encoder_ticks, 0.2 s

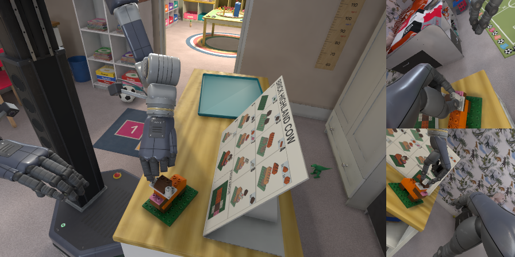R joints 107 87 -147 125 -76 -22 129, 346 -277 927, 43 8 -90, 85 30 44, 96, tips 15 -12 123, 21 106 124, 4 106 125, -13 107 122, -28 104 102. L joints -16 35 -27 79 27 -74 -16, 468 -134 910, -1 -2 -100, -48 88 -1, 3, tips 15 -34 124, 16 -60 126, 7 -45 63, -10 -42 56, -22 -42 51. Torso joints 629. Base. Camera 700 -406 1311, -35 71 -61, 88 48 6
3264,3037,379,3472,1187,1799,3521,96,15,-12,123,21,106,124,4,106,125,-13,107,122,-28,104,102,1865,2450,1738,2945,2360,1205,1869,3,15,-34,124,16,-60,126,7,-45,63,-10,-42,56,-22,-42,51,629,0,0,2048

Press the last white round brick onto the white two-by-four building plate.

3265,3037,379,3472,1186,1799,3521,96,15,-12,123,21,106,124,4,106,125,-13,107,122,-28,104,102,1866,2439,1738,2935,2360,1226,1860,0,16,-47,120,18,-46,121,7,-45,63,-10,-42,56,-22,-42,50,629,0,0,2048
